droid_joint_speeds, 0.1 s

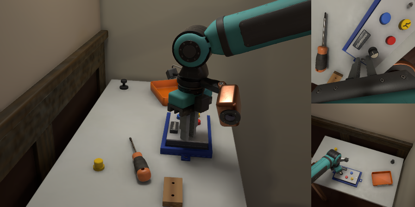R joints -3 6 106 0 68 -154, 696 36 53, 0 0 -100, -39 -92 0, 17. Camera 497 747 470, 34 -84 -42, -92 -39 3

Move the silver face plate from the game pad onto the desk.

[-0.01, -0.01, 0.01, -0.03, -0.02, 1.09, 0.85]
